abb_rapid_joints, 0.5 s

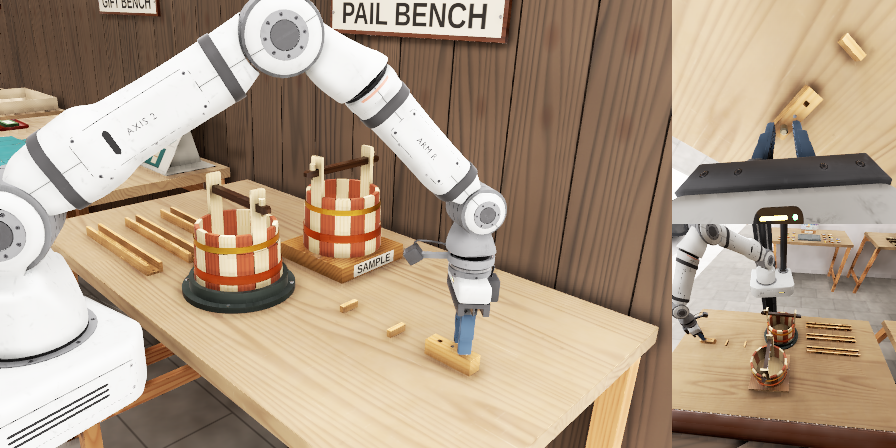R joints 41 52 84 -1 44 15, 526 -411 50, -1 -1 -100, 83 56 -1, 24. Torso joints 506. Base. Camera -257 -725 547, 76 55 -35, 59 -81 1
MoveAbsJ [41.3,51.7,84.5,-0.8,43.9,15.1], vmax, fine, tool0;
g_MoveTo 24.5;
Set_torso [506.3];
Set_base [0.0,0.0,0.0];

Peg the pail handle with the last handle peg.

MoveAbsJ [41.2,52.6,84.3,-0.8,43.1,15.2], vmax, fine, tool0;
g_MoveTo 0.5;
Set_base [0.2,0.0,0.0];
